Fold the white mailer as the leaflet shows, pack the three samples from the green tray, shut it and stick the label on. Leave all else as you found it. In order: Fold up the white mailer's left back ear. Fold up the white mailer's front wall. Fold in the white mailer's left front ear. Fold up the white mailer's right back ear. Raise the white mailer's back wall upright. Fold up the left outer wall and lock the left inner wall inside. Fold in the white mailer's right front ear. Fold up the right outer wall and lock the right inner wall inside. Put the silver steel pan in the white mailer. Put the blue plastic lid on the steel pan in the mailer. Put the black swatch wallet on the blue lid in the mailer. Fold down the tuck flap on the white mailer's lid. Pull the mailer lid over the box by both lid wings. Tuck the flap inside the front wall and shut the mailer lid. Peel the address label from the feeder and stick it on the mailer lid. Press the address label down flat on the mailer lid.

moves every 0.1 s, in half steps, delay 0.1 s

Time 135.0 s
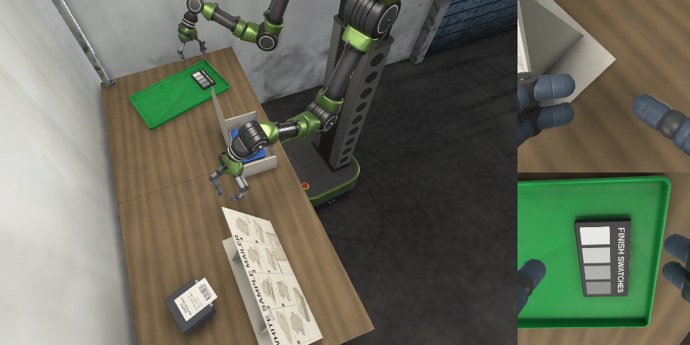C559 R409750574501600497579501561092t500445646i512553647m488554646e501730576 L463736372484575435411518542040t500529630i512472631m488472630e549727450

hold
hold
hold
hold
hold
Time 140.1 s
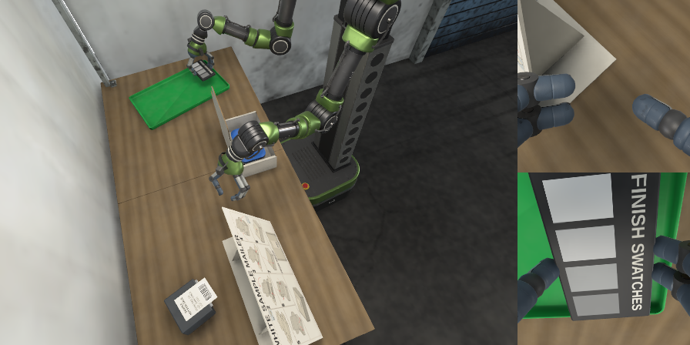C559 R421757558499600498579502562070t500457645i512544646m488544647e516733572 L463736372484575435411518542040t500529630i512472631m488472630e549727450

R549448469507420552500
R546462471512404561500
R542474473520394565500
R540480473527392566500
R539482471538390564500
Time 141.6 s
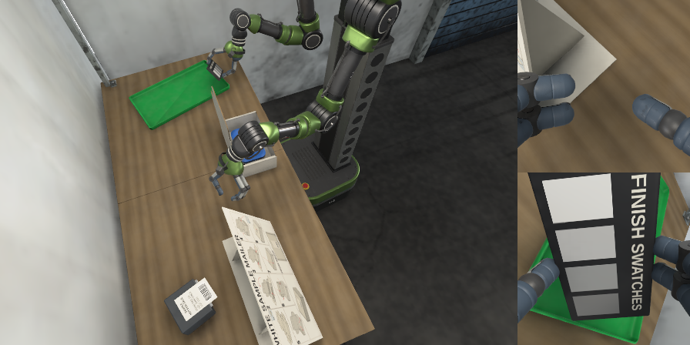C559 R443743541424561476435427522070t500457645i512544646m488544647e550732577 L463736372484575435411518542040t500529630i512472631m488472630e549727450

R539496471593412536500
R537498469596410532500
R536498470595410528500
R536500470595408523500
R534500472593408520500
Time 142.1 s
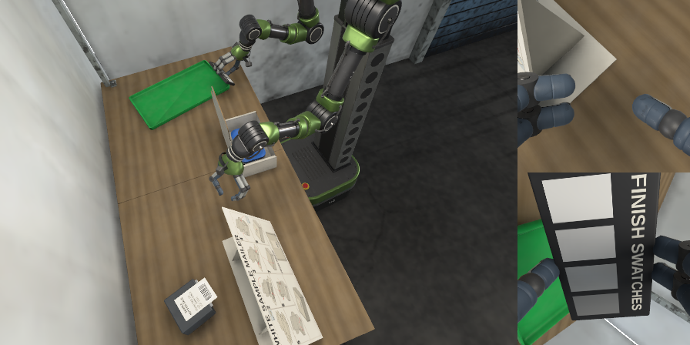C559 R450743534427561468467428439070t500457645i512544646m488544647e551731586 L463736372484575435411518542040t500529630i512472631m488472630e549727450

R534502472589404515500
R532502473589402510500
R531504471586398505500
R530506472583396500500
R530508472578394493500
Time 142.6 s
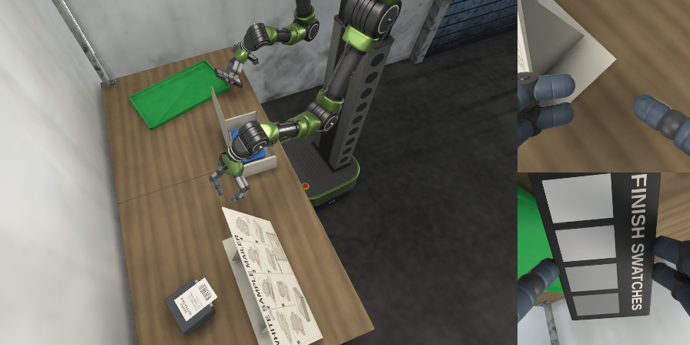C559 R457744528445576465528477407070t500457645i512544646m488544647e546731590 L463736372484575435411518542040t500529630i512472631m488472630e549727450

R528510473575392488500
R527510471570390480500
R524512471566388473500
R524512471562388463500
R521514473557394459500
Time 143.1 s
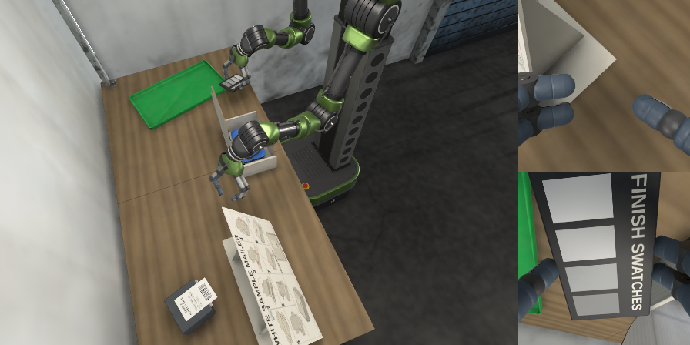C559 R463747522478595479585508449070t500457645i512544646m488544647e541732586 L463736372484575435411518542040t500529630i512472631m488472630e549727450

R514508482540422470500
R508504490523454483500
hold
hold
hold
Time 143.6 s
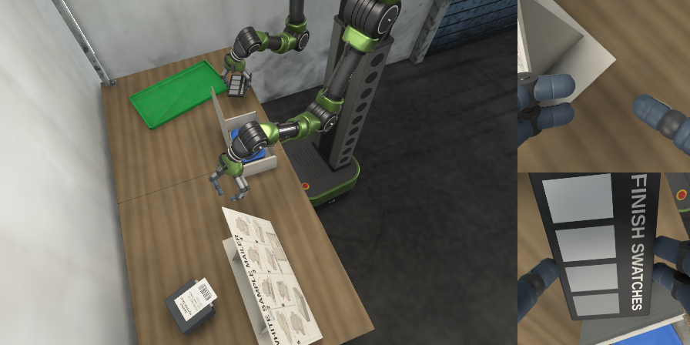C559 R465749519499600496599500489070t500457645i512544646m488544647e534734577 L463736372484575435411518542040t500529630i512472631m488472630e549727450

hold
R513500457500492500500
R525502411500482500500
R536504373502474499500
R542504360502470499500
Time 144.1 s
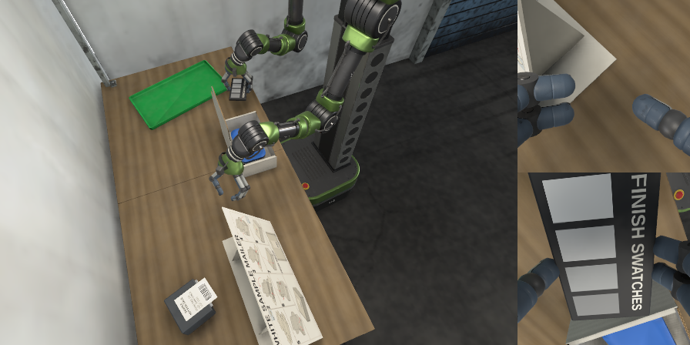C559 R467749511499600496600501495070t500457645i512544646m488544647e532734575 L463736372484575435411518542040t500529630i512472631m488472630e549727450

R543504355499468498500
R543502355497468499500
R543502355497468499500
R541504354497470499500
R533506354499472498500
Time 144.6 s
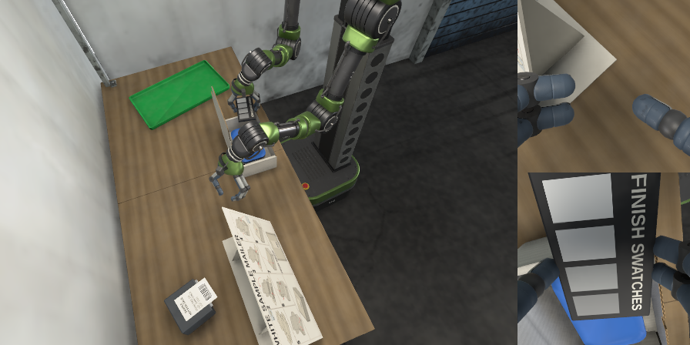C559 R476751482500600497599500516070t500457645i512544646m488544647e524733560 L463736372484575435411518542040t500529630i512472631m488472630e549727450

R525508355498474501500
R510518369498480501500
R498530388498484501500
R487546423
R483558454
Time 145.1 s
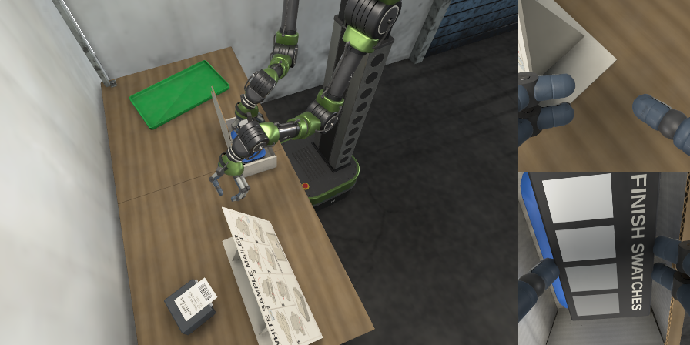C559 R479754456501600498595500531070t500457645i512544646m488544647e520728542 L463736372484575436411518542040t500529630i512472631m488472630e549727450

R486558481497498499500
R492548495
R497530502t500513498i500488499m500489499
R499516503t500509499i500491500m500492500
Rt500503500i500497500m500497500
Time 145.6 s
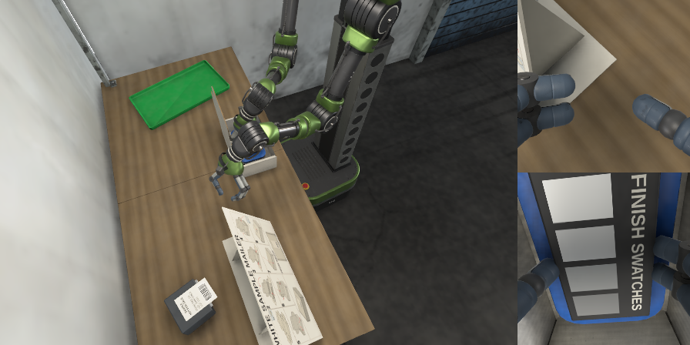C559 R477764452501600497595500533070t500457645i512544646m488544647e519727539 L463736372484575435411518542040t500529630i512472631m488472631e549727450

Rt500500501i500501501m500501500
Rt500498501i500502501m500502500
Rt500498501i500503501m500503500
Rt500498500
Ri500502500
Ri500502500
Rt500497500i500505500m500503500
Rt500497500i500505500
